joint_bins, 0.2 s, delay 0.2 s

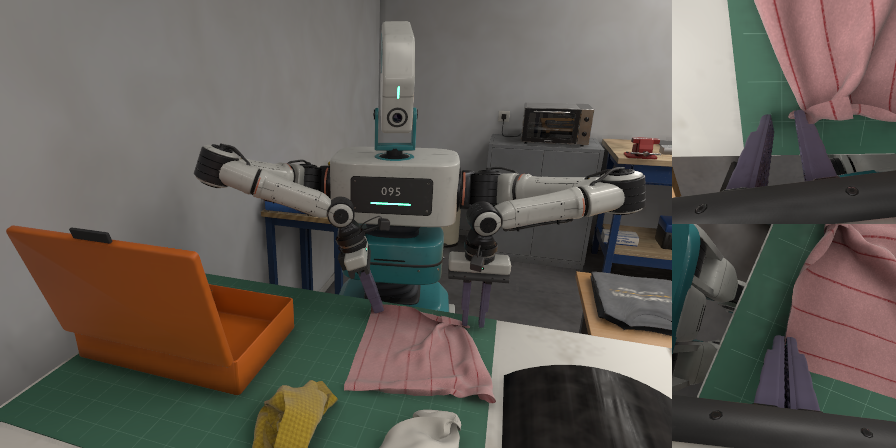R joints 114 31 -112 137 -84 49 6, 263 -16 26, -4 34 -94, 99 11 0, 2. L joints 111 59 -111 139 -81 81 77, 279 211 21, -7 0 -100, -1 -100 0, 26. Torso joints 405. Base. Camera 1317 96 629, -92 -19 -34, -19 98 -1

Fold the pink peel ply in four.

128 128 128 128 128 128 128 0 134 132 133 131 135 133 127 57 128 128 128 128
